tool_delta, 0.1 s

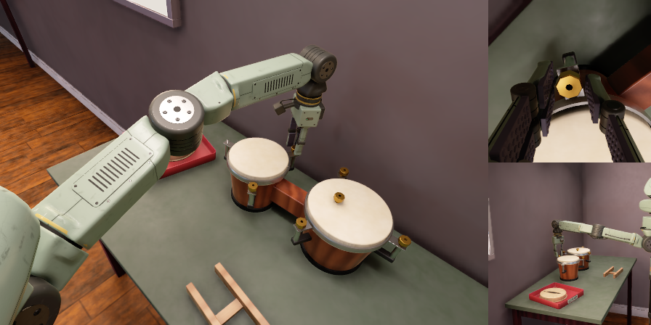R 187 520 651, 0 100 0, 11 0 -99, 30. Base. Camera 697, 4 68 74, 100 -7 0

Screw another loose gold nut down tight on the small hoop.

R500500500500500482490 B500500500
